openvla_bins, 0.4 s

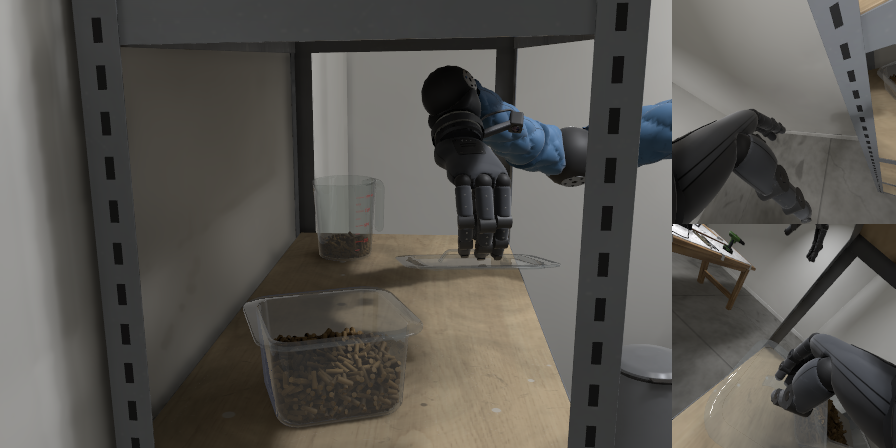R 179 26 822, 4 100 6, 5 6 -100, 13, tips 17 30 123, 25 59 124, 6 59 124, -14 59 121. L 346 -77 443, 2 97 23, 80 -15 58, 96, tips 17 13 122, 29 -106 123, 6 -107 125, -18 -107 121. Camera 1315, -2 -97 -23

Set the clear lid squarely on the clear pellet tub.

91 131 78 139 108 118 1 128 128 128 128 128 128 128 128 128 128 129 129 128 128 128 128 128 128 255 128 128 128 128 128 128 128 128 128 128 128 128
